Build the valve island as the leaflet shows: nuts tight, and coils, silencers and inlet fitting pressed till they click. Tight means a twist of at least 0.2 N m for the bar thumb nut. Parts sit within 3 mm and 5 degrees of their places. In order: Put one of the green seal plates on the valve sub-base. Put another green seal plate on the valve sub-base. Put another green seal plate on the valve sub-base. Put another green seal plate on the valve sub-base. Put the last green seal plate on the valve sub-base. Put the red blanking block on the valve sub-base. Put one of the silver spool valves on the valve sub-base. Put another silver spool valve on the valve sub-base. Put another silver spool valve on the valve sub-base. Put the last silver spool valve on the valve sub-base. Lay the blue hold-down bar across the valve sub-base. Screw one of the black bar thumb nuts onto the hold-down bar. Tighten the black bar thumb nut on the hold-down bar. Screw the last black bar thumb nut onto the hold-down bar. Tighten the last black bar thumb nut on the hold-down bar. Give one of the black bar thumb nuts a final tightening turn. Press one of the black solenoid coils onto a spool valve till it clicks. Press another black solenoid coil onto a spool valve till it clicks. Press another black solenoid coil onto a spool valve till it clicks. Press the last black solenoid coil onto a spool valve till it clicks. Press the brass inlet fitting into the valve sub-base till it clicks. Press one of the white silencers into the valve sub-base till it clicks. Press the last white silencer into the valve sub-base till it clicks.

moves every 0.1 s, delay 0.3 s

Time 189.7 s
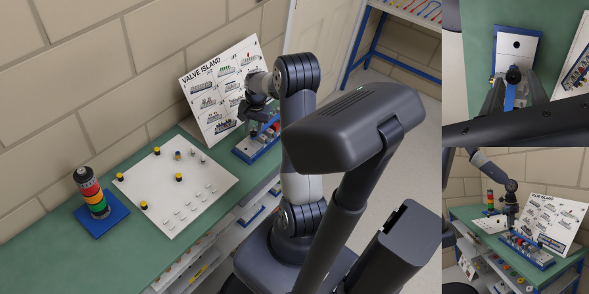C549 R532752481500600500406500534034e546636420

R501500500
hold
R501500500
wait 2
R501504499
R502508498
R501510498
R500508499
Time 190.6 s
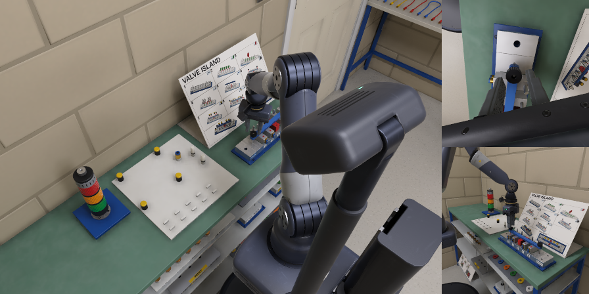C549 R532752481500600501406500534034e547636420

R500504500
hold
hold
R501500499500500500466
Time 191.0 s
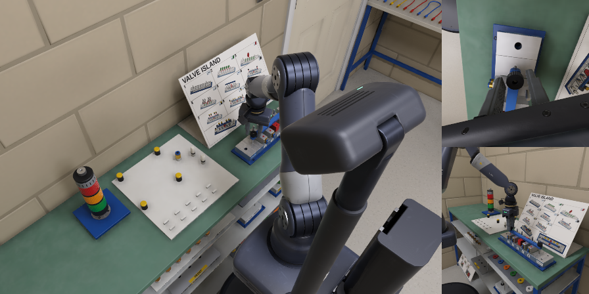C549 R533756480500600500406500534034e546637422

hold
hold
hold
R500499500500503500500
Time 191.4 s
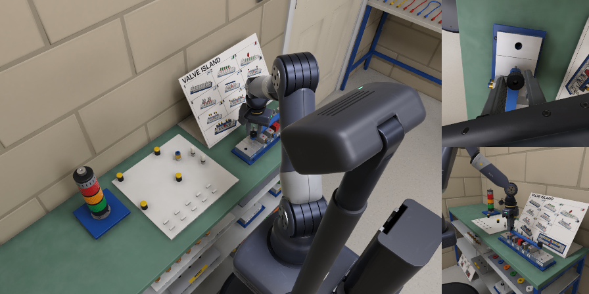C549 R533756480500600500406500534024e546637422

R500499500500519500500
R500499500500537500500
R500499500500544501500
R500499500500546501500
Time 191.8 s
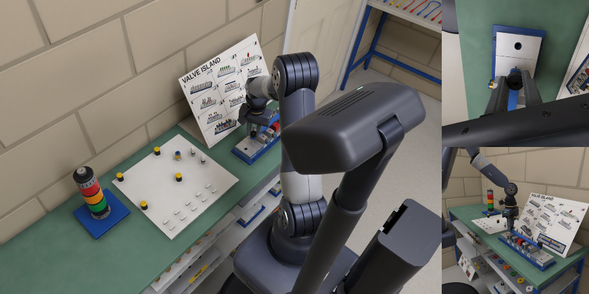C549 R533756480500600500408500539023e546637422

R500499500501546500500
R500499500501546500500
R500499500501546501500
R500499500501546501500
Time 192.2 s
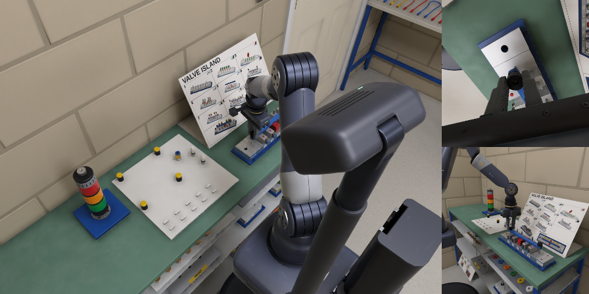C549 R533756480500600500458500591023e546638422

R500499500501547501500
R500499500501546500500
R500499500501546500500
R500500499501545500500
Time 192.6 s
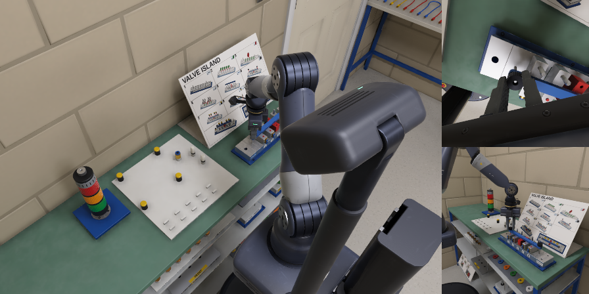C549 R533756480500600500517500599023e546638422

R500500499501547500500
R500500499501546500500
R500500499501545500500
R500500499501546500500
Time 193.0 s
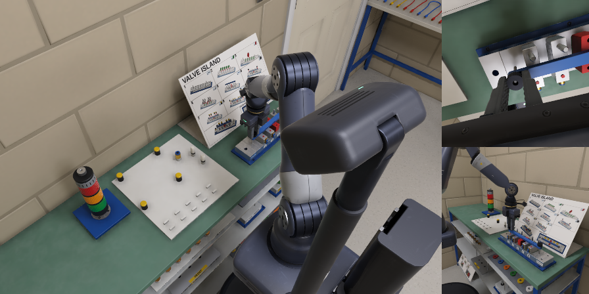C549 R533756480500600500575500566023e546638422

R500500499501547500500
R500500499501547500500
R500500499501546500500
R500500499501546501500
